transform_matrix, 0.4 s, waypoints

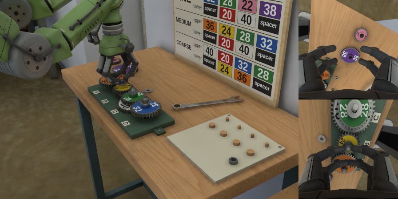R 413 -18 62, 0 0 -100, -98 -18 0, 11, tips 18 -13 130, 18 14 131, -18 5 127, -18 -6 127. L 479 240 106, 0 0 -100, 93 36 0, 55, tips 18 35 135, 18 -36 135, -18 -35 135, -18 35 135. Base. Camera 92 -864 466, 39 79 -47, 88 -47 -7
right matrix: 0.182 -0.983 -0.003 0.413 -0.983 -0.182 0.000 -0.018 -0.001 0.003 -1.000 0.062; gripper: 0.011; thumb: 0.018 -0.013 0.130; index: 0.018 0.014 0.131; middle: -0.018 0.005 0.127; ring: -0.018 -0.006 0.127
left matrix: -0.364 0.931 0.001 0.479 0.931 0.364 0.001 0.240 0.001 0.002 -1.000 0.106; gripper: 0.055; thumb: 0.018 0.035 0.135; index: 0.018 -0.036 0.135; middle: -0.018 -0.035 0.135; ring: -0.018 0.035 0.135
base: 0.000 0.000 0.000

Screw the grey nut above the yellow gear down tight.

right matrix: -0.731 -0.683 -0.004 0.430 -0.683 0.731 0.003 -0.024 0.000 0.005 -1.000 0.061; gripper: 0.000; thumb: 0.019 -0.007 0.126; index: 0.018 0.002 0.125; middle: -0.018 0.003 0.125; ring: -0.018 -0.003 0.126
left matrix: -0.364 0.931 0.002 0.479 0.931 0.364 0.000 0.240 0.000 0.002 -1.000 0.105; index: 0.018 -0.036 0.136
